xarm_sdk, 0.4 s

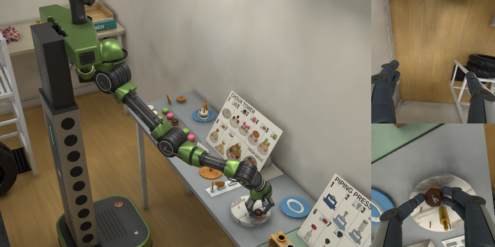R 457 -810 51, 0 0 -100, -94 33 0, 32, tips 0 -25 145, 12 24 146, -12 24 146. L 181 758 58, 0 0 -100, -100 0 0, 126, tips 0 75 145, 12 -74 147, -12 -74 147. Base. Camera -483 -1918 1444, 39 73 -55, 88 -48 -1
right.set_servo_cartesian([456.7, -809.8, 51.2, -179.9, 0.3, -109.2])
right.set_gripper_position(216)
right.move_thumb(0.0, -24.8, 144.9)
right.move_index(11.5, 24.4, 146.2)
right.move_middle(-11.5, 24.4, 146.2)
left.set_servo_cartesian([181.3, 758.1, 57.7, 179.9, 0.0, -90.0])
left.set_gripper_position(850)
left.move_thumb(0.0, 75.2, 145.4)
left.move_index(11.5, -74.1, 146.5)
left.move_middle(-11.5, -74.1, 146.5)
base.move(0.0, 0.0, 0.0)

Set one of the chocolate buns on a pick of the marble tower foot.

right.set_servo_cartesian([456.6, -809.4, 50.4, -179.8, 0.3, -109.2])
right.set_gripper_position(285)
right.move_thumb(0.0, -30.9, 145.1)
right.move_index(11.5, 30.0, 146.3)
right.move_middle(-11.5, 30.1, 146.2)
left.set_servo_cartesian([181.3, 757.9, 57.7, 179.9, -0.1, -90.0])
base.move(-0.1, 0.0, 0.0)
